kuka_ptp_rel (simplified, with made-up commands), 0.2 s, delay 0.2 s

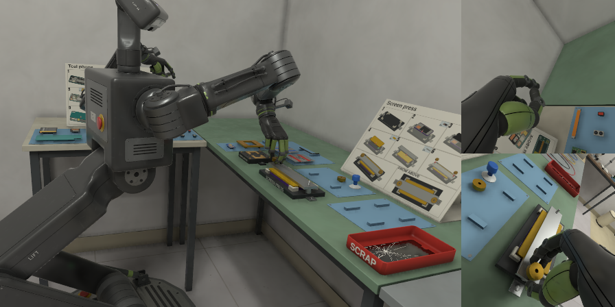R joints 114 13 -121 87 105 -104 163, 473 -142 54, 1 -1 -100, -16 -99 1, 25, tips 15 27 124, 24 67 126, 6 67 125, -10 43 56, -22 41 51. L joints 1 69 56 134 62 -108 36, 328 469 230, 31 15 -94, -85 -39 -34, 0, tips 33 -78 94, 29 -110 121, 5 -40 64, -10 -37 59, -22 -38 55. Torso joints 233. Base. Camera -331 -1019 403, 55 78 -28, 83 -55 8

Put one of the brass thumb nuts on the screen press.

R: PTP_REL {A1 2.88, A2 5.63, A3 -1.38, A4 10.42, A5 -11.57, A6 9.26, A7 -15.26}
R: GRIP(33.6)
R: SET_ring({ring_x 0.1, ring_y -0.4, ring_z 2.7})
R: SET_little({little_x -0.3, little_y -0.2, little_z 2.1})
